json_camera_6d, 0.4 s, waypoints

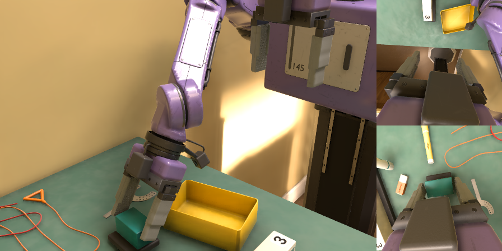R -91 161 657, -36 93 5, -68 -30 67, 75. L 151 -86 598, 0 91 41, -66 -31 68, 94. Camera 463, 0 -91 -41
{"right": {"position": [-0.091, 0.161, 0.657], "rotation": [-0.639, -0.206, -0.741, -0.678, -0.304, 0.669], "gripper": 0.075}, "left": {"position": [0.151, -0.086, 0.598], "rotation": [-0.750, 0.276, -0.601, -0.661, -0.309, 0.684], "gripper": 0.094}}

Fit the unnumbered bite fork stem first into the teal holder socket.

{"right": {"position": [-0.090, 0.169, 0.660], "rotation": [-0.638, -0.207, -0.741, -0.679, -0.303, 0.669], "gripper": 0.075}, "left": {"position": [0.151, -0.086, 0.598], "rotation": [-0.750, 0.275, -0.601, -0.661, -0.309, 0.684], "gripper": 0.094}}
